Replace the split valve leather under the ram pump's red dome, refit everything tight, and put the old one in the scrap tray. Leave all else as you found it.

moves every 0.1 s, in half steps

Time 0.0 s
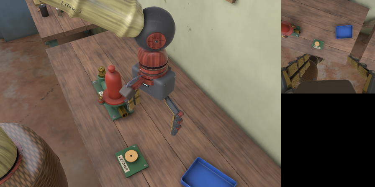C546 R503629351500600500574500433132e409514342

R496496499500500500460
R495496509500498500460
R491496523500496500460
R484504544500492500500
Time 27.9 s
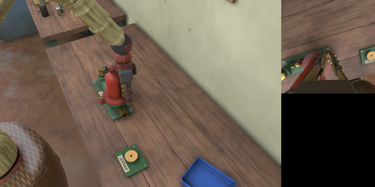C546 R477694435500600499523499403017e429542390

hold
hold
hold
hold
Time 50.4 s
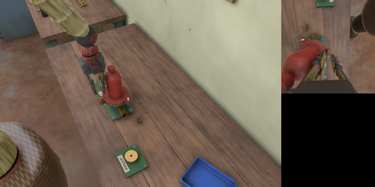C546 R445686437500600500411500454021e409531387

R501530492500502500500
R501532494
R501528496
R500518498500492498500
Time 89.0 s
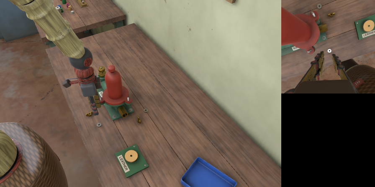C546 R443693419501600501514501401029e410531380

R489428561500548502500
R469454587500554502500
R457476601500558502500
R462482608500560502500
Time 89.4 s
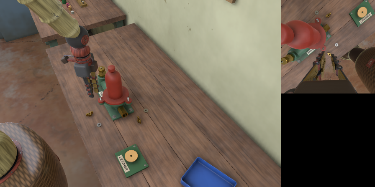C546 R438682435501600500478500402021e404528383

R480486608500562500500
R504488610502562500500
R532492604502560500500
R553496596502558502500
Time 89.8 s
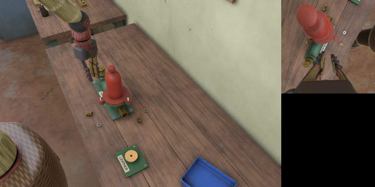C546 R438680457501600499439499420021e405533394

R576500578502554500500
R589502555504550501500
R589506517504540499500
R579510481502532498500
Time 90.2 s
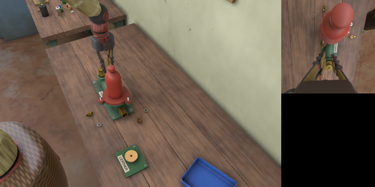C546 R454682469499600499416499446021e414541402

R555514468502520498500
R532514472502510498500
R512510486
hold
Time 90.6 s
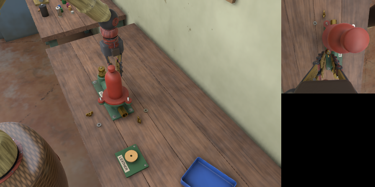C546 R463685465500600500411500454021e419543401

R500498498500500500500
hold
hold
R499508494
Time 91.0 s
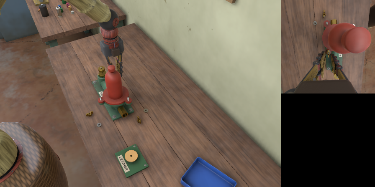C546 R463685465500600500411500454021e419543401

R499520494
R497532493
R499532496
R499528496
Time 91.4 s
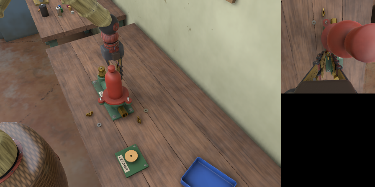C546 R462691464500600500411500454021e420546403

R500518498500494498500
R500506498500460498500
R501498496500422500500
R501496496500400500500
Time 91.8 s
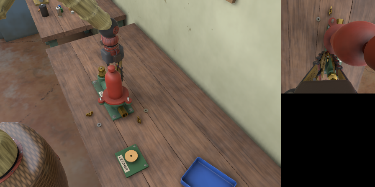C546 R462694464500600500426500433021e421548404

R501496496500394500500
R498498498500394500500
R497498495500394502500
R499496496500394500500
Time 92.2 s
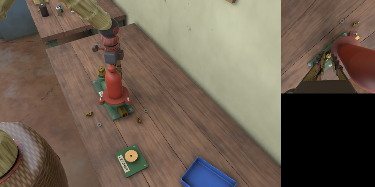C546 R462694464500600500491500400021e421547404

R501496496500394500500
R501496496500394500500
R501496496500394500500
R501496496500394500500
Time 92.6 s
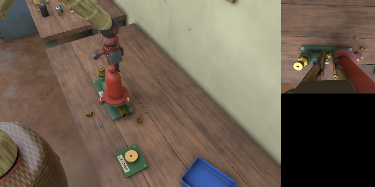C546 R462694464500600500560500420021e421548404

R501496496500394500500
R503496496500394500500
R503494496500404498500
R502480498500452498500
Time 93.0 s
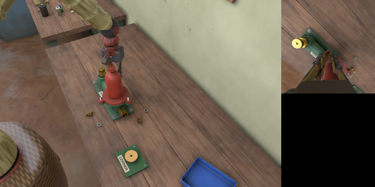C546 R462694464499600500598500480021e421548404

R500466498500510498500
R500468498500566500500
R499486496500600500500
R500498498500616500500
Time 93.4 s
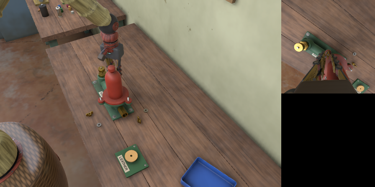C546 R463689464500600500586500449021e420545402

R500498498500618500500
R500496498502620500500
R499496496502620500500
R499496496500620500500
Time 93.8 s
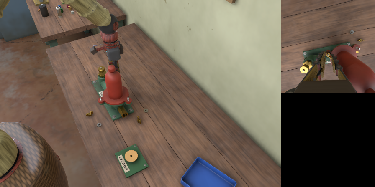C546 R463689464500600500520500402021e419545402

R501496496500620502500
R500496498502620500500
R501498496502620500500
R499496496500620500500
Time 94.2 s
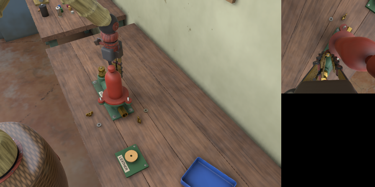C546 R462689464500600500441500419021e419545402

R501496496500620500500
R500496498500618500500
R500498498500618500500
R500496498502620500500
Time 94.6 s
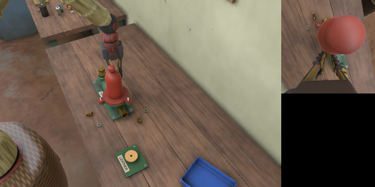C546 R463689464500600499401500490021e420545402

R500500498502610500500
R499512496500556500500
R499526496500494500500
R500522498500434500500
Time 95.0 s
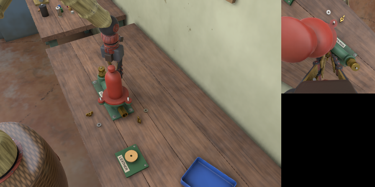C546 R462692464500600500405500531021e420547403

R500508498500400500500
R500496498500384500500
R499494496500380500500
R499494496500380500500
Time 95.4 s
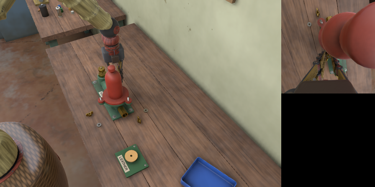C546 R463694464500600500409500458021e421548404

R499496496500380500500
R499496496500380500500
R499496496500380500500
R501496496500380500500
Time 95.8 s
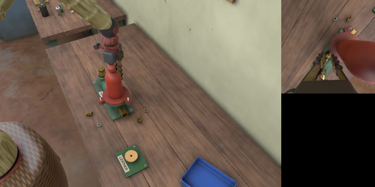C546 R462693464500600500471500404021e420548404

R501496496500380500500
R501496496500380500500
R501496496500382500500
R501496496500382500500
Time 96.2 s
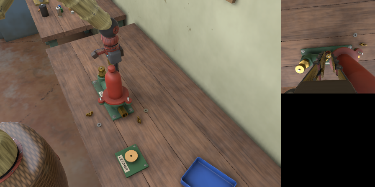C546 R462693464500600500551500414021e420548404

R501496496500380500500
R501496496500380500500
R501496496500388500500
R500496498500426500500
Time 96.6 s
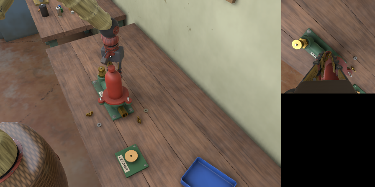C546 R462693464499600500598501479021e421548404

hold
R500496498500494498500
hold
hold
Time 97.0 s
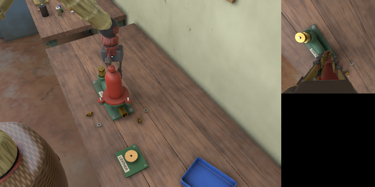C546 R462693464500600500600500493021e420548404

R502480498500518500500
R502466498500538500500
R501470496500572500500
R497488493500600500500
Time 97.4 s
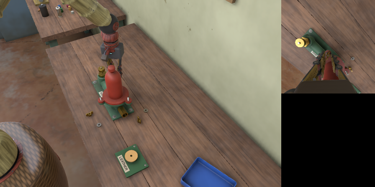C546 R463689464500600500594500467021e419545402

R499496496500616500500
R500496498502620500500
R500498498502620500500
R501498496500620500500
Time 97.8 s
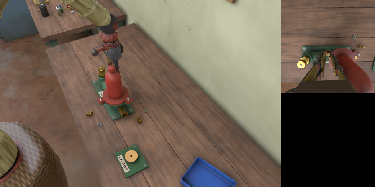C546 R462689464500600500540500408021e419545402

R501496496500618502500
R500496498502620500500
R501496496502620500500
R499496496500620500500
